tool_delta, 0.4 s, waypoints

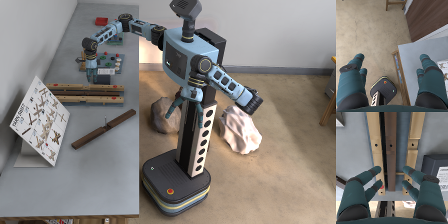R -386 1043 1640, 0 100 0, -8 0 100, 43, tips 19 -30 131, 19 30 131, -19 30 131, -19 -30 131. L 120 760 936, -21 88 -43, -97 -16 15, 112, tips 19 66 131, 19 -66 131, -19 -66 131, -19 66 131. Base. Camera 1196, 5 61 79, 100 -7 0

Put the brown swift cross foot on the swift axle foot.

R503504607500500499501t500500500i500500500m500500501r500500500 L500500500 B500500500
